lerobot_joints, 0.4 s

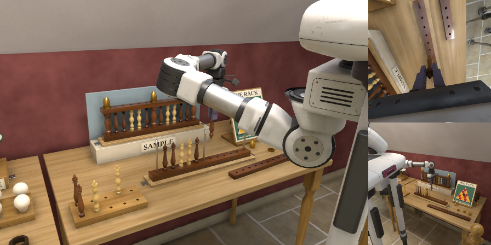R joints -16 106 90 97 74 89 32, 673 -286 226, 0 1 -100, -92 39 0, 16. Torso joints 632. Base. Camera 81 684 635, 56 -74 -36, -79 -61 3
{"j1.pos": -16.2, "j2.pos": 105.8, "j3.pos": 89.7, "j4.pos": 97.3, "j5.pos": 74.4, "j6.pos": 88.7, "j7.pos": 32.0, "grip.pos": 14, "t1.pos": 632.3, "forward.pos": 0.0, "left.pos": 0.0, "turn_left.pos": 0.0}

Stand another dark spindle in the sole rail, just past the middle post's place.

{"j1.pos": -15.8, "j2.pos": 100.5, "j3.pos": 95.8, "j4.pos": 99.6, "j5.pos": 80.6, "j6.pos": 82.7, "j7.pos": 30.3, "grip.pos": 0, "t1.pos": 632.4, "forward.pos": 0.0, "left.pos": 0.0, "turn_left.pos": 0.0}
